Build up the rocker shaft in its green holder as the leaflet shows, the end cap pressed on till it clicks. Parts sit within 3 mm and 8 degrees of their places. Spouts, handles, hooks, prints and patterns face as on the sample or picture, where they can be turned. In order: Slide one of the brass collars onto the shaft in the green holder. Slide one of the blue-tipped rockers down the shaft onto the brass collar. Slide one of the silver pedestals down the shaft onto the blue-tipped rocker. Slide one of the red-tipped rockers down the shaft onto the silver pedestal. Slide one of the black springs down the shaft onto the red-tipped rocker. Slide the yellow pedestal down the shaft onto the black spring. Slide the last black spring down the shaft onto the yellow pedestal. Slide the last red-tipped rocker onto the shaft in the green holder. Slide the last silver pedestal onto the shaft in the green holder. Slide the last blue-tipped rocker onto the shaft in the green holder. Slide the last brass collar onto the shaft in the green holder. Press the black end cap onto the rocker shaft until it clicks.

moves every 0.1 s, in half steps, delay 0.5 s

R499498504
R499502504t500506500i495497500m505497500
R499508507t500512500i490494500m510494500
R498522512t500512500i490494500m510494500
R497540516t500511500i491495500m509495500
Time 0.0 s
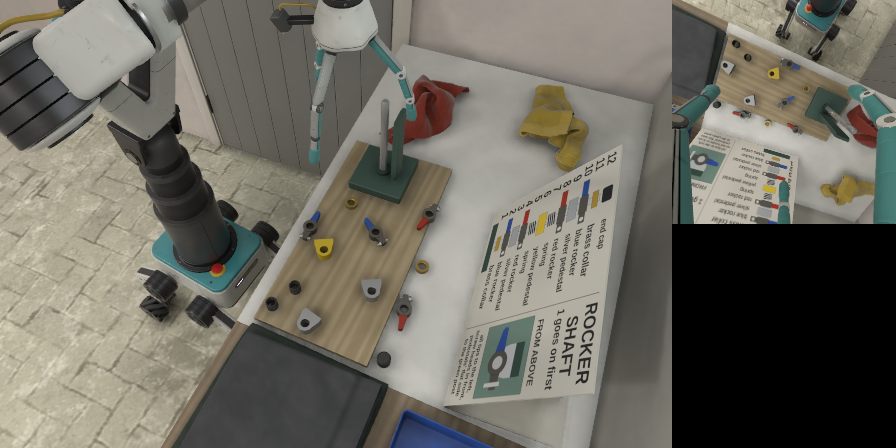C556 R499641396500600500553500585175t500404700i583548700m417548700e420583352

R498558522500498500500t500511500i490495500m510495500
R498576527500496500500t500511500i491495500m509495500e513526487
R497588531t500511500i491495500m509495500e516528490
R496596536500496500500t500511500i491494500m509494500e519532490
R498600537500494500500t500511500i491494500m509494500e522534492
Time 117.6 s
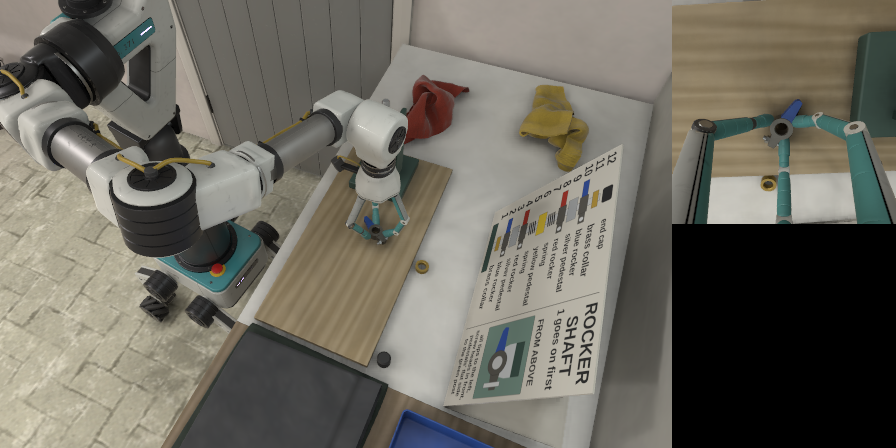C556 R511723397500600500585500553024t500479699i514509698m485509699e438627346

R510376547499554502500
R510378550500554500500
R510382553500554500500e509436549
R512386557500554500500e509438555
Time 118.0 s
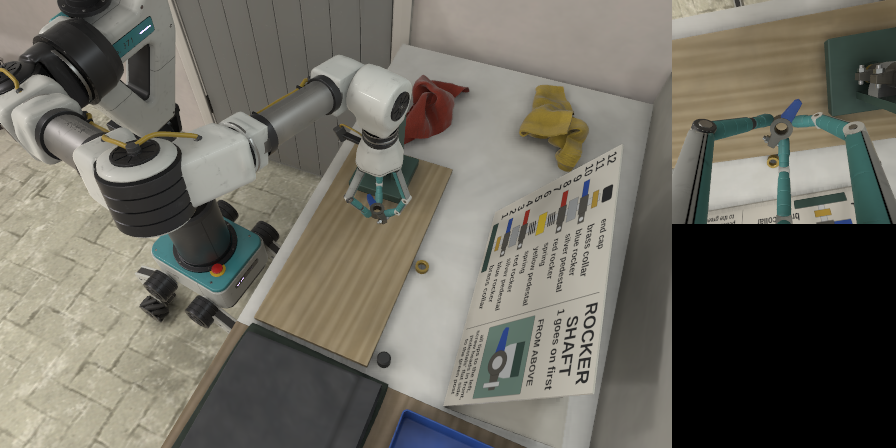C556 R512706400500600500591500541024t500478699i514508699m485509699e437618348

R511392561500556500500e510438560
R510398566500556500500i492491497m509489496e510442563
R508410572500554500500e510446566
R505424578500552500500
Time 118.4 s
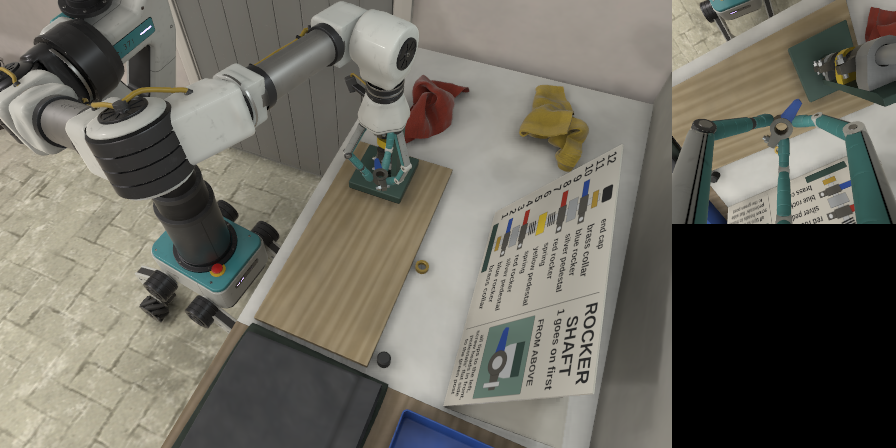C556 R514688407500600500599500514024t500478699i514508699m485509699e438607354

R504446592500548500500
R503468599500540500500
R504484592500528500500
R502492572i493491497
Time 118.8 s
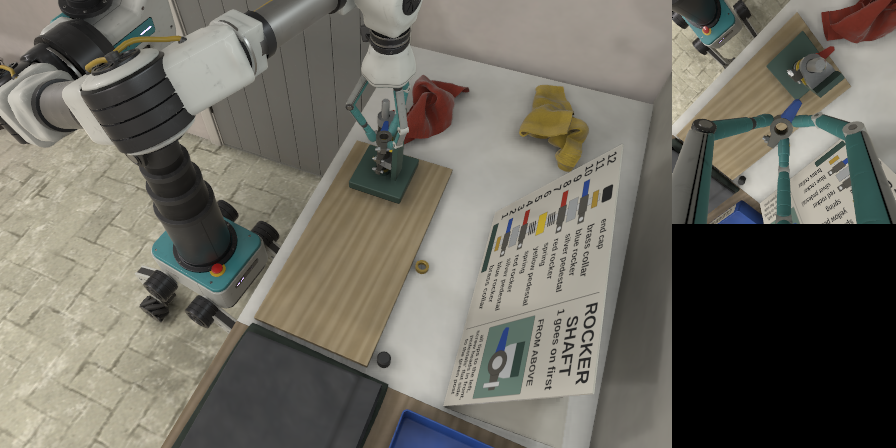C556 R515672416500600500599500485024t500478699i514508699m485508699e440597362

R503496547
hold
hold
hold
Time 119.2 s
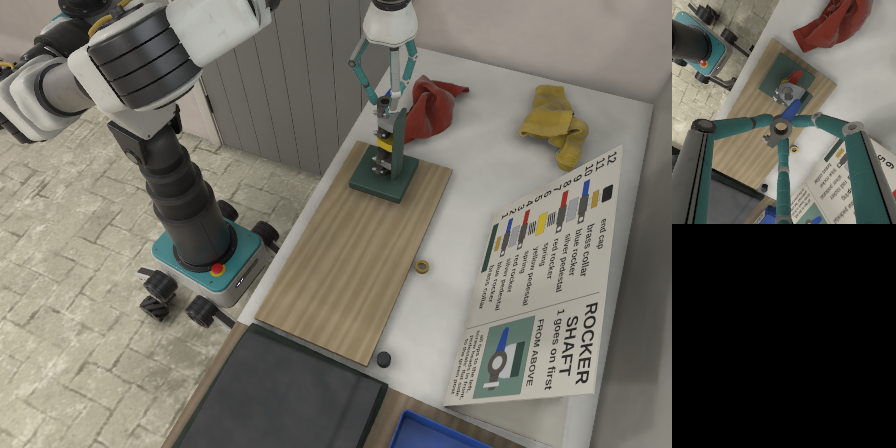C556 R516664429500600500592500461024t500478699i514508699m485508699e442591373

hold
Ri494492496m508489496
hold
R500508503
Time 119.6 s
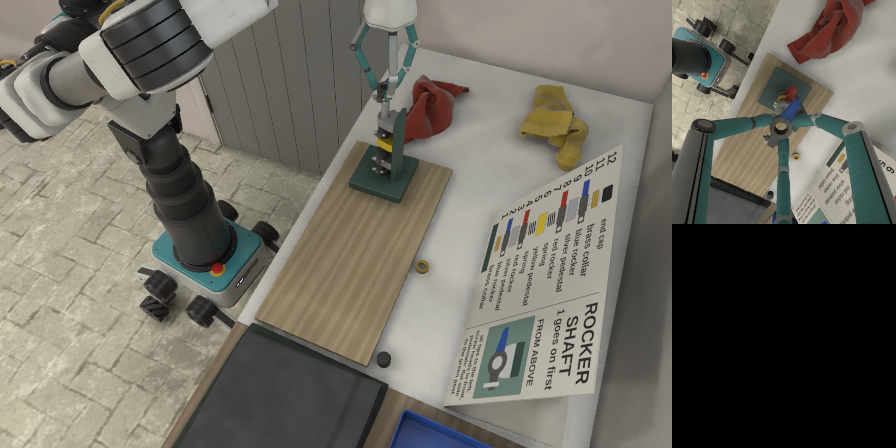C556 R517663436500600500590500457024t500478699i514508699m485508699e444590379

R500518503
R502524501e506506502
R500526503e506508499
R500526503i495491497m509490496
R497528503
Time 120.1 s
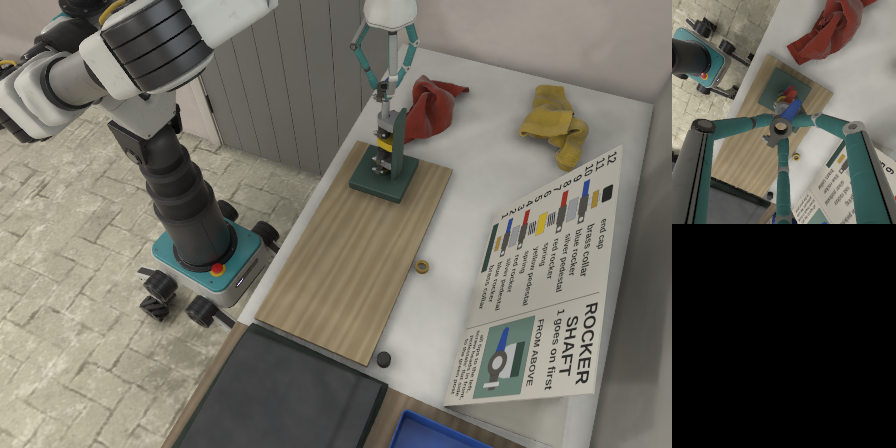C556 R517663436500600500590500457024t500478699i514508699m485508699e444590379

R500536503
R500544503
R499546504
R498542506
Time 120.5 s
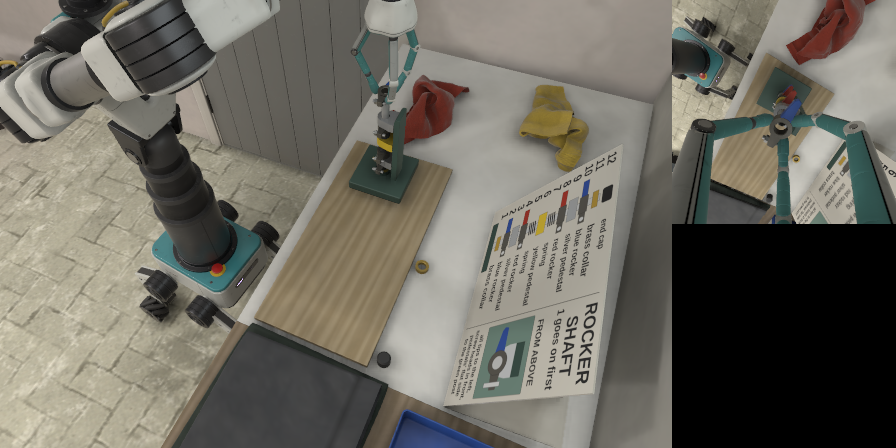C556 R517667436500600500590500457024t500478699i514508698m485508699e445591379

R496530505
R497518503t500510497i496494498m506492497
R499508504t500503499i499498499m502497499
Rt500499500i501500500m499500500
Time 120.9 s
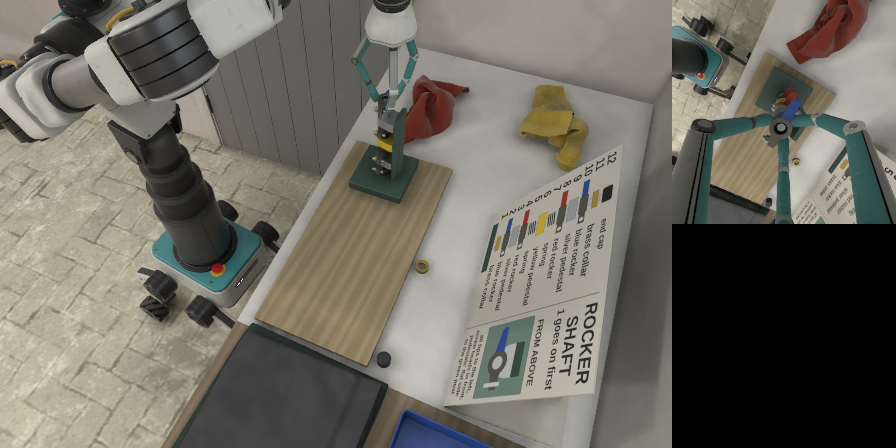C556 R517672436500600500590500457024t500478699i515507698m485508699e446593378

R499500504t500498500i501500500m499500500
Rt500498500i502500500m498500500
Rt500498500i503501500m498501500
Rt500497500i504501500m496501500
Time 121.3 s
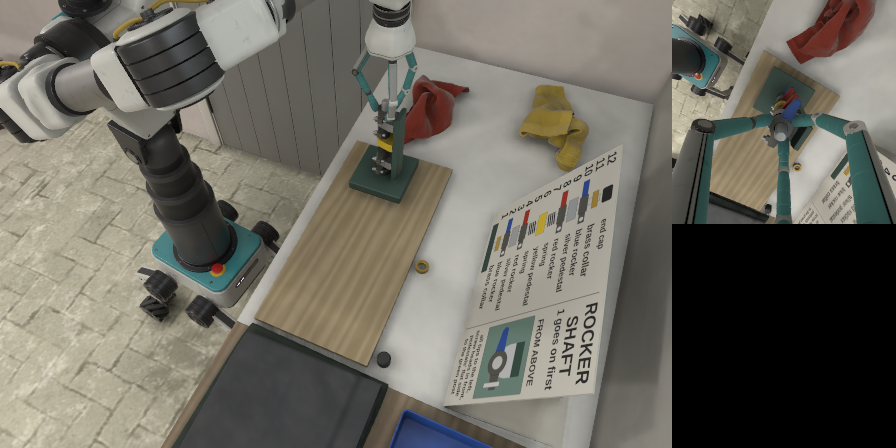C556 R517678436500600500590500457024t500478699i515507698m485508699e447596377

Rt500499500i504501500
Ri502500500m497501500
hold
hold
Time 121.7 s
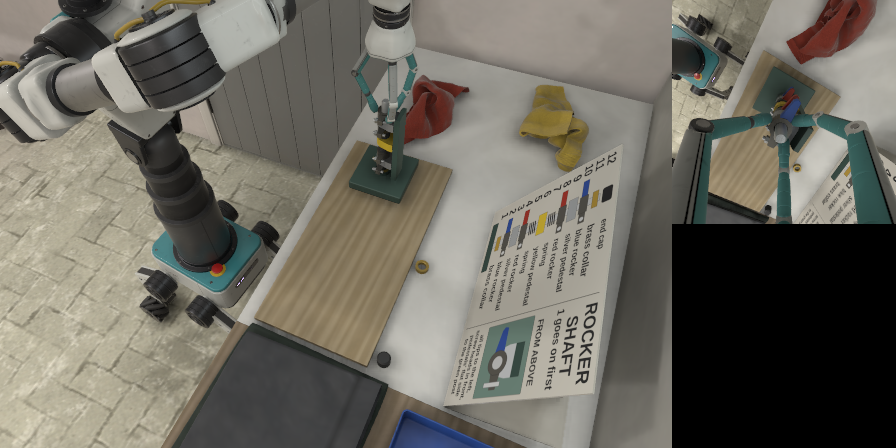C556 R517678436500600500590500457028t500475699i516509699m483510699e447596377

Rm500499500
hold
hold
R497486503
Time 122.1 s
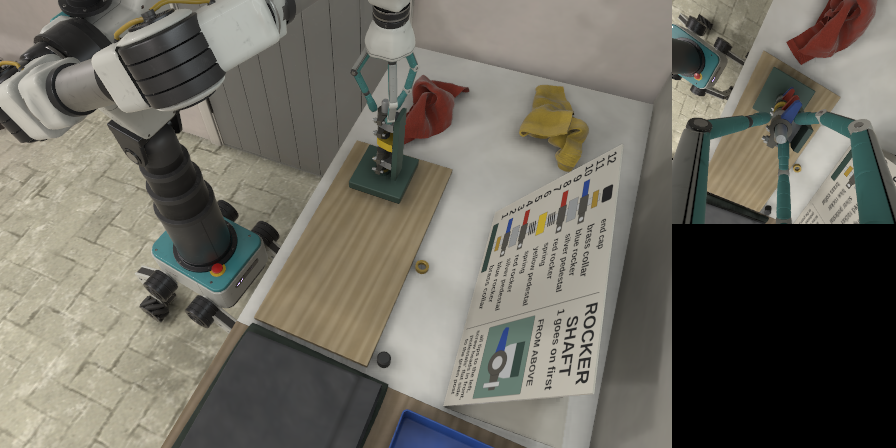C556 R517678436500600500590500457035t500473699i520510699m480511699e447596377

R493472505
R480460512e487476503
R461458519e482468500
R442468529i502502500m498502500e475464495
R427478531500502500500t500502500i501502500m499502500
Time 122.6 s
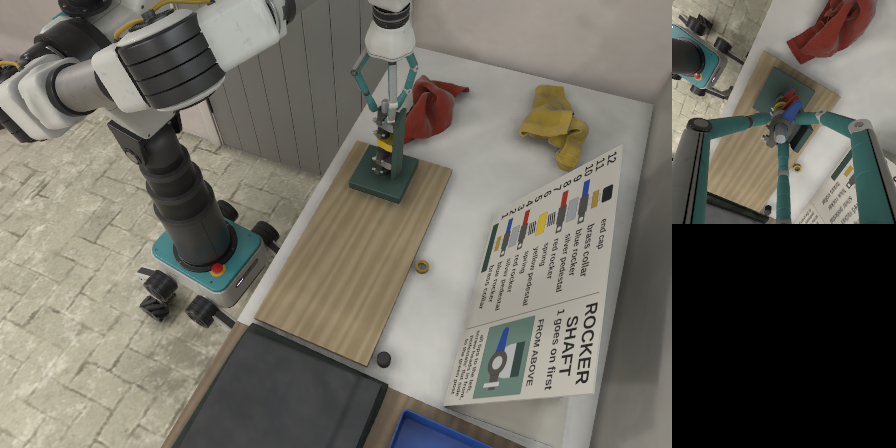C556 R517678436500600500590500457035t500474699i520510699m480511699e447596377

R424486512500508500500i501502501
R429488488500514500500t500501500
R445492454500526500500
R462500424499538502500
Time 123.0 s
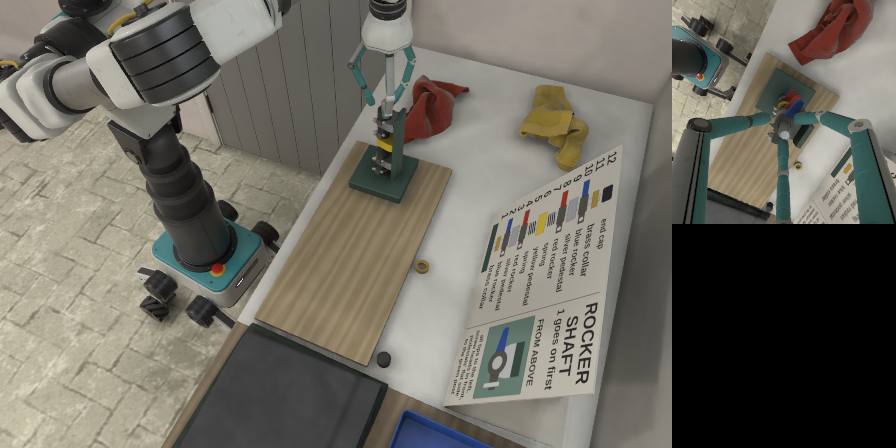C556 R515674437500600500590500457035t500474699i520510699m480510699e445593377

R490516403499546502500e461496441
R513534394502552501500e471508447
R537552390502552501500
R551566389500552500500
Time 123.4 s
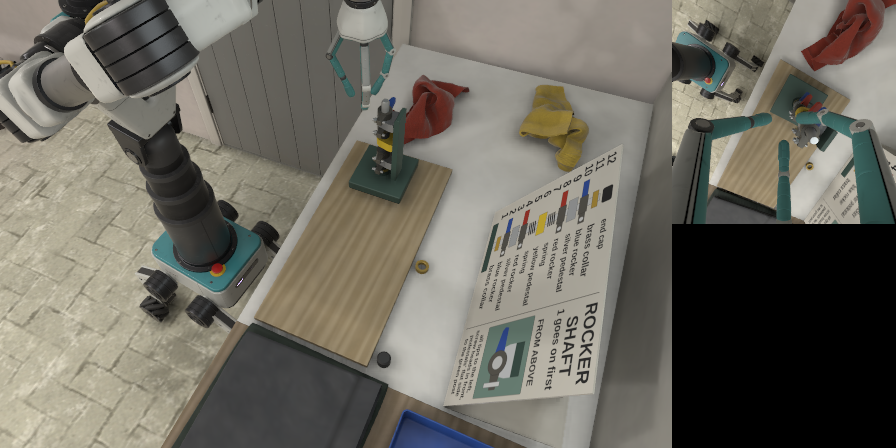C556 R505671440501600500589499455036t500475699i522512699m479512699e440588374

R563576391499552502500
R569582393497550500500
R572586396498550499500e524552484
R573588397498548499500
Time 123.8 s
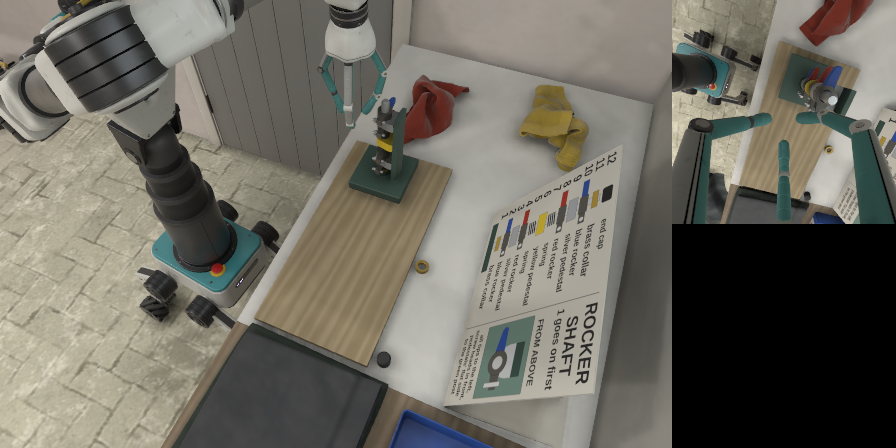C556 R501672427500600500578500437036t500475699i521512700m479512699e434586365

R573588400498550499500
R572592401498548499500
R570596404498550499500
R566598409498548499500e537576505
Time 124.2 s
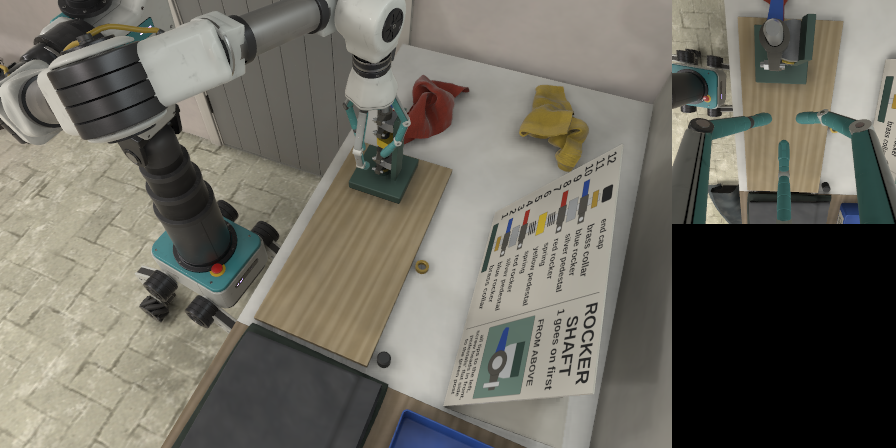C556 R509683410499600501558501418036t500475699i521512700m479512699e435592360

R558600421498540499500
R550598435498532499500
R533584457
R519564474
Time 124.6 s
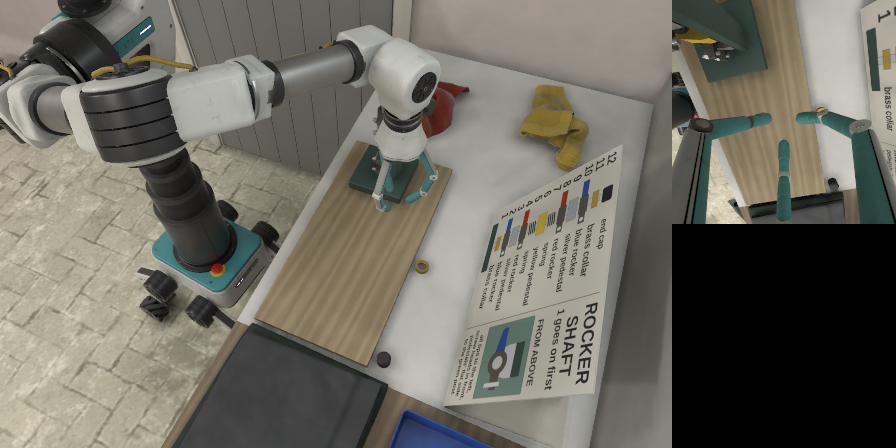C556 R521697394499600501535501406036t500475699i521512700m479512699e439601359

R508538491
hold
R499506502498502499500
R499500502
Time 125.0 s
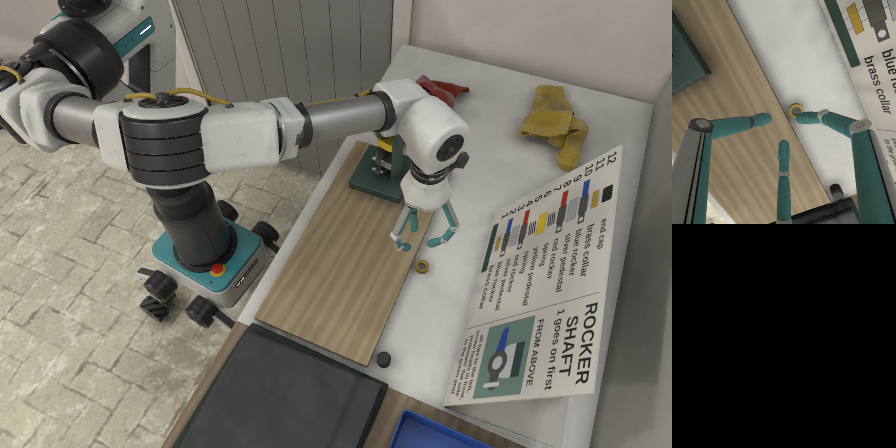C556 R530712381499600501513501401036t500475699i521512700m479512699e445613359

hold
hold
R499512504
R499526504
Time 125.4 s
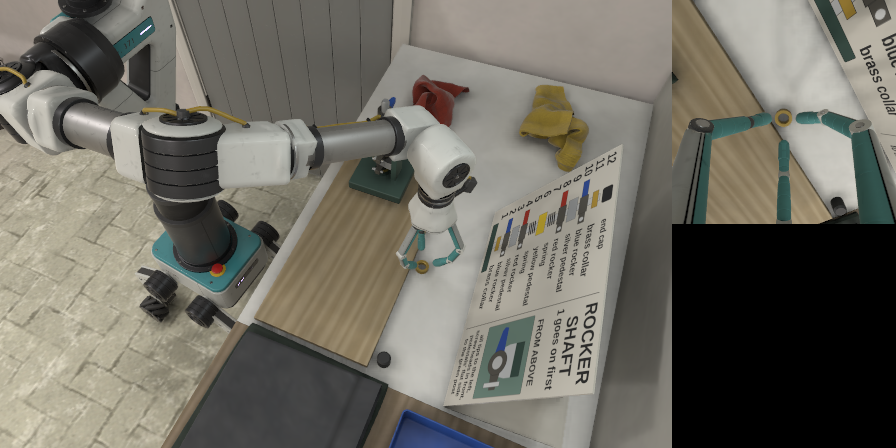C556 R533720378500600500508500400036t500475699i521512700m479512699e447619360

R498538506e509524505
R499540504e509526505
R500534503e508520506
R500524503
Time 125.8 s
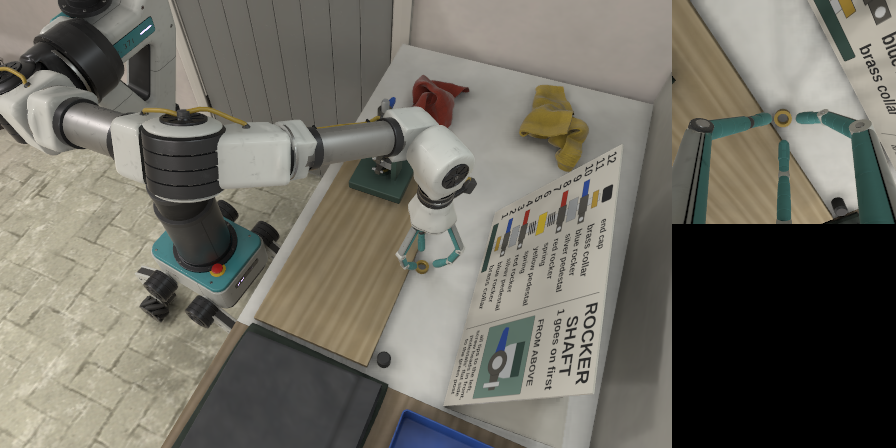C556 R533721378500600500508500400036t500475699i521512700m479512699e447619360

R500514503
hold
hold
R497500503t500502500i498499500m501499500
